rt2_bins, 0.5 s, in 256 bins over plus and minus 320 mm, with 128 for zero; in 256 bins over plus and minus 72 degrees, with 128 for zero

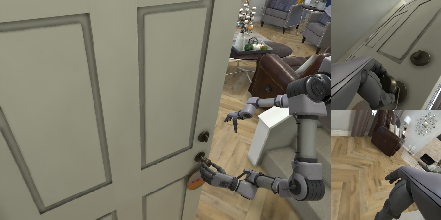R 567 65 727, 0 0 -100, 100 0 0, 96, tips 15 -12 123, 26 105 124, 5 106 125, -16 106 122, -40 102 103. L 184 482 890, 98 22 -1, 20 -92 -34, 43, tips 15 -18 124, 23 -76 125, 5 -75 126, -13 -68 122, -33 -69 109. Base. Camera -503 994 1820, 75 -30 -59, -34 -94 4

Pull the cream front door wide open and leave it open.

0 128 128 128 128 128 128 0 128 128 128 128 128 128 128 128 128 128 128 128 128 128 128 128 128 128 128 128 128 181 128 128 128 128 128 128 128 128 128 128 128 128 128 128 128 73 133 118
